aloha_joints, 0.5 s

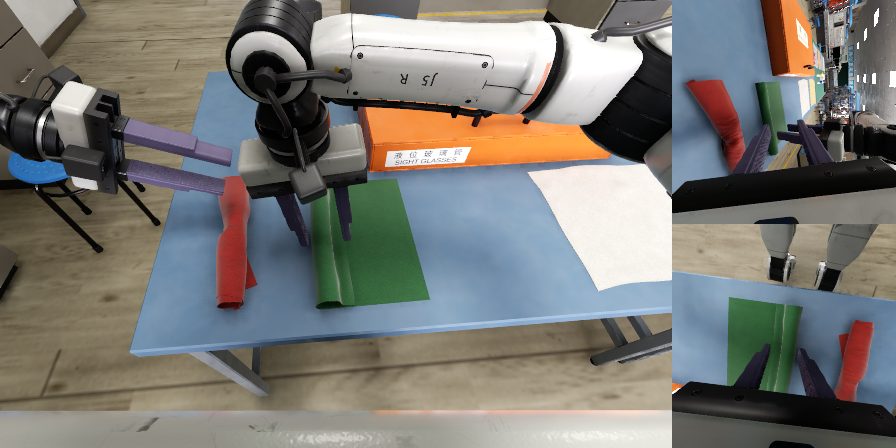R joints 89 5 -87 94 -92 100 -97, 392 17 76, 1 -12 -99, -8 99 -12, 51. L joints 79 72 -89 102 -30 54 7, 449 162 142, 8 -90 -42, 4 -42 91, 50. Torso joints 296. Base. Head 0 55. Camera 142 0 454, 57 0 -82, 0 -100 0
[1.382, 1.253, -1.561, 1.784, -0.520, 0.942, 0.131, 0.39, 1.551, 0.095, -1.512, 1.635, -1.599, 1.751, -1.685, 0.40, 0.296, 0.000, 0.000, 0.000, -0.001, 0.960]

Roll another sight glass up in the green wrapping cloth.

[1.099, 1.294, -1.497, 1.649, -0.077, 1.107, -0.364, 0.39, 1.599, -0.029, -1.620, 1.458, -1.566, 1.740, -1.745, 0.42, 0.304, 0.000, 0.000, 0.000, 0.000, 0.959]
